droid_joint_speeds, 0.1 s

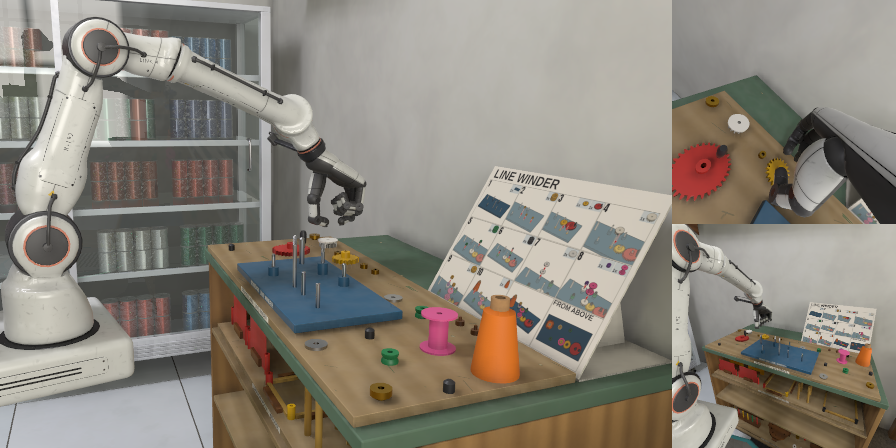R joints 3 11 101 -7 37 -14, 692 -2 95, -2 0 -100, 100 0 -2, 13, tips 25 42 155, 25 91 156, 9 61 105, -14 57 94, -30 56 85. Torso joints 290. Base. Camera -91 -1173 389, 55 81 -20, 83 -56 2

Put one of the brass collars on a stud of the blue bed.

[-0.12, 0.25, -0.14, -0.11, -0.13, 0.25, 0.90, 0.000, 0.000, 0.000, 0.000, 0.000, 0.000, 0.000, 0.000, 0.000, 0.000, 0.000, 0.000, 0.000, 0.000, 0.000, 0.000, 0.000, 0.000, 0.00]
